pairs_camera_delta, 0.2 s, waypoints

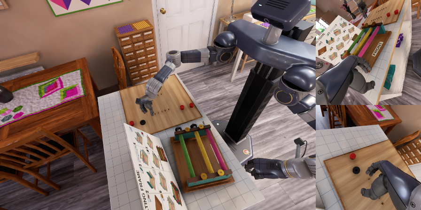R -58 47 969, 24 80 56, -69 -26 67, 47, tips 15 16 125, 24 77 125, 6 78 126, -10 40 66, -21 39 60. L 434 291 686, 10 64 76, 93 21 -30, 32, tips 15 -23 124, 24 -70 125, 6 -70 125, -10 -40 66, -21 -39 59. Base. Camera 1715, -10 -64 -76

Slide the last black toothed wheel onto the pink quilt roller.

R: position x=-18 y=-1 z=-4 rotation rx=+4.3 ry=-3.8 rz=+0.0 grip=+1 thumb thumb_x=+0 thumb_y=+0 thumb_z=+0 index index_x=+0 index_y=+0 index_z=+0 middle middle_x=+0 middle_y=+0 middle_z=+0 ring ring_x=+0 ring_y=+0 ring_z=+0 little little_x=+0 little_y=+0 little_z=+0 | L: position x=+0 y=+0 z=+0 grip=-1 thumb thumb_x=+1 thumb_y=+0 thumb_z=+0 index index_x=+0 index_y=+1 index_z=+1 ring ring_x=+0 ring_y=+0 ring_z=+0 little little_x=+0 little_y=+0 little_z=-1 | base forward=+0 left=+0 turn_left=+0.0
